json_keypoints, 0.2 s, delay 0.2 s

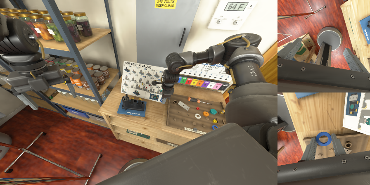R 444 -330 1000, -1 0 -100, 88 -48 0, 38. L 435 196 1245, -10 11 -99, 25 -96 -13, 110. Head -20 48. Camera 124 -27 1525, 63 -23 -74, -34 -94 0
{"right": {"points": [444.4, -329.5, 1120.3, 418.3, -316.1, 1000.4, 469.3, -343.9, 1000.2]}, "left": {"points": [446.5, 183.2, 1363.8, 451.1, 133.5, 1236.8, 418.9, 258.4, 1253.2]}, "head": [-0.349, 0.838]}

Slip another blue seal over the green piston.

{"right": {"points": [496.1, -238.8, 1132.6, 472.8, -226.3, 1012.7, 518.9, -251.4, 1012.6]}, "left": {"points": [446.6, 183.6, 1363.5, 451.2, 133.8, 1236.5, 419.1, 258.7, 1252.9]}}
